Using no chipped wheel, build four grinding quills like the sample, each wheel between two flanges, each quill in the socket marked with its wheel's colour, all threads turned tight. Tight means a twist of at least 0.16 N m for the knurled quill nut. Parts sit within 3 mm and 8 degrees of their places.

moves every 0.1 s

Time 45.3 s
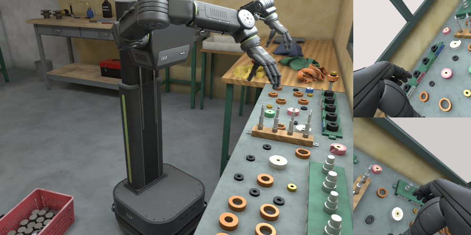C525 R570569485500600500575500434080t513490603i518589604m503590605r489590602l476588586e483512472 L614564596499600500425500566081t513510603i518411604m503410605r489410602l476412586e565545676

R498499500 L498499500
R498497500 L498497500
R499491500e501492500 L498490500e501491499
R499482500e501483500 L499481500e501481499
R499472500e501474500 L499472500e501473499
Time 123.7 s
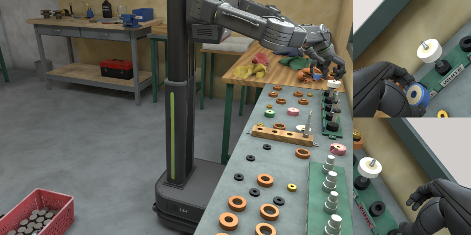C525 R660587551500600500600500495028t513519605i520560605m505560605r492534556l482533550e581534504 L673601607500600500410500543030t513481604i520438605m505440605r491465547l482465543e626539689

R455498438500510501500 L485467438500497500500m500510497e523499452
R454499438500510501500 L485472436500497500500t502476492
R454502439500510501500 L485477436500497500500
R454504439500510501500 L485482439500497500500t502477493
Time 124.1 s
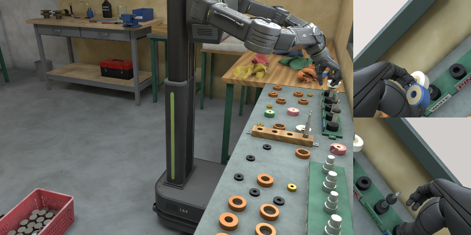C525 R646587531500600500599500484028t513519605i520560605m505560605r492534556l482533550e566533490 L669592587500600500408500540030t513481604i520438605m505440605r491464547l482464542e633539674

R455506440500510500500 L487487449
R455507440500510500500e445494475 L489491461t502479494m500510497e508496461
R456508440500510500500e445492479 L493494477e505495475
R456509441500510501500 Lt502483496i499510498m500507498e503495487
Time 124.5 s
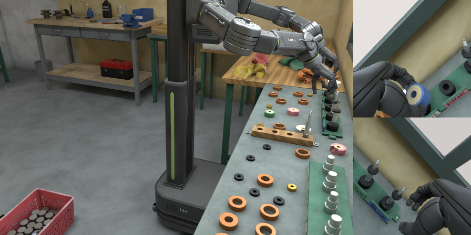C525 R633590512501600500596500473028t513519605i520560605m505560605r492534556l482533550e548532481 L666590575500600500408500538030t513481604i520438605m505440605r491464547l482464542e637539661

R457510443500510501500 Lt501486497i499508499m500506499
R460510447500509501500
R467509456500508500500 Lt501486497
R475507467499506500500 L500500501m500506498
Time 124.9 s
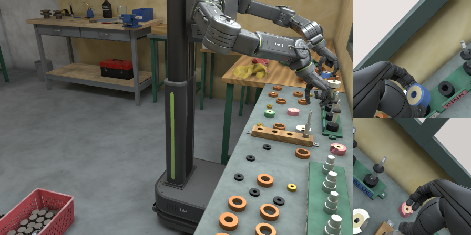C525 R621593495500600501593500464028t513519605i520560605m505560605r492534556l482533550e532530477 L666589574500600500408500539031t513482604i520438606m505440605r491464547l482464542e637538660

R484504480
L500500501500499500500
hold
hold
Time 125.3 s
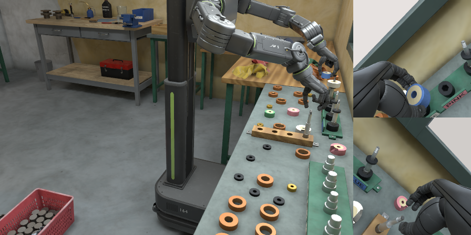C525 R619594491500600500593500462028t513519605i520560605m505560605r492534556l482533550e528529476 L666590574500600500407500538031t513482604i520438606m505440605r491464547l482464542e637538659

hold
hold
hold
R500499502 L499499502
hold
hold
R500499502
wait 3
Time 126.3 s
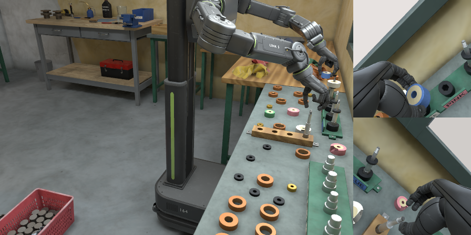C525 R619594491500600500593500462028t513519605i520560605m505560605r492534556l482533550e528529476 L666590575500600500407500538031t513482604i520438606m505440605r491464547l482464542e637538660

Le502494498
Le504487497
Le505481498
hold
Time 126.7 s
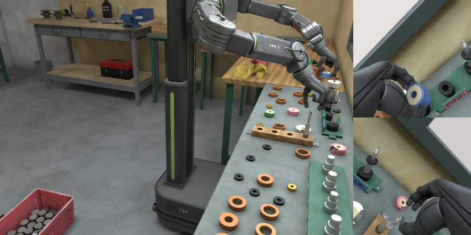C525 R619594492500600500593500462028t513519605i520560605m505560605r492534556l482533550e528529476 L666590575500600500407500538031t513482604i520438606m505440605r491464547l482464542e638535659

hold
hold
hold
hold
L498497493500503500500
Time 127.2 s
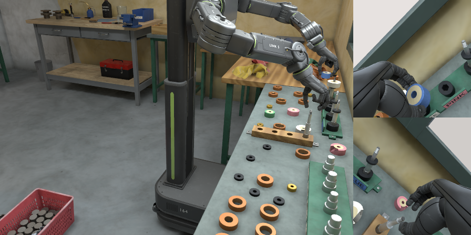C525 R619594492500600500593500462028t513519605i520560605m505560605r492534556l482533550e528529476 L666590575500600500407500538031t513482604i520438606m505440605r491464547l482464542e638533659

L495495482500505500500
L492493466500509500500e502496472
L489491453500512500500e502494460
L486491443500515500500
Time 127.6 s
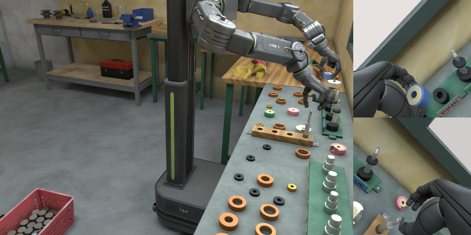C525 R619594492500600500593500462028t513519605i520560605m505560605r492534556l482533550e528529476 L665588566500600500411500545031t513482604i520438606m505440605r491464547l482464542e639532652

L485492437499516500500t502484496i499509498m500507498
L484494435499517500500t502482495i499510498m500508497
L484497434499517500500t502480495i499511498m500509497
L483500433499517500500t502479494i499511497e484501441
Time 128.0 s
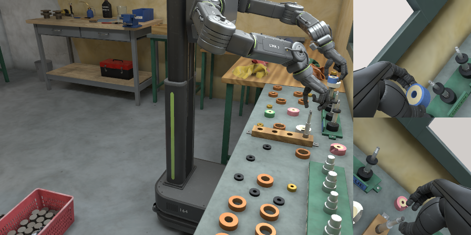C525 R619594491500600500593500462028t513519605i520560605m505560605r492534556l482533550e528529476 L661586546500600501420499560030t513482604i520438606m505440605r491464547l482464542e638532635

L483503433499517500500t502478494i499512497e479503439
L484505436499517499500e475504440
L485507441499516499500e472504443
L488507452499513499500e472506451
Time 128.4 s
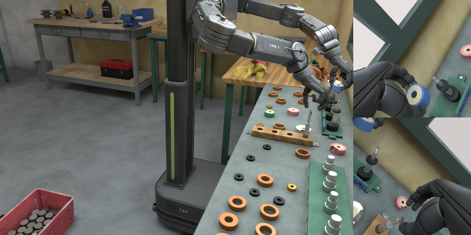C525 R619594491500600500593500462028t513519605i520560605m505560605r492534556l482533550e528529477 L656588525499600501432499574030t513482604i521438605m506440605r491464547l482464542e631533617

L490506464499509500500e475505462
L494503479499506500500
hold
Lt502482495i498509498m499507497
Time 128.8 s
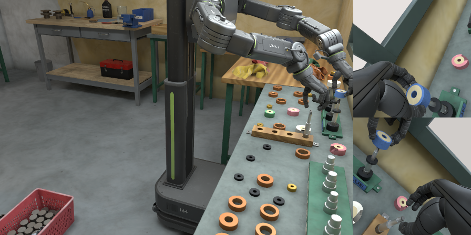C525 R619594491500600500593500462028t513519605i520560605m505560605r492534556l482533550e528529476 L654589515499600501439499579030t513482604i521438605m506440605r491464547l482464542e625534607

L499500500499500499500t501485497i498508499m499506498
hold
Lt501484496i499509498m500506498
hold
